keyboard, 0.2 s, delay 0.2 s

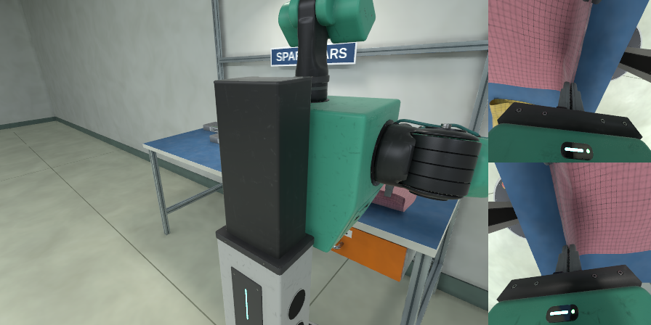R 487 462 840, -8 99 -8, 67 11 73, 3. L 384 462 937, -8 99 -8, -66 -12 -74, 2. Base. Camera 1332, -2 36 93, 100 5 0

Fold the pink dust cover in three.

R> d15 r3 w15 k2 j2 z3 L> d14 r3 w16 k2 j2 x2
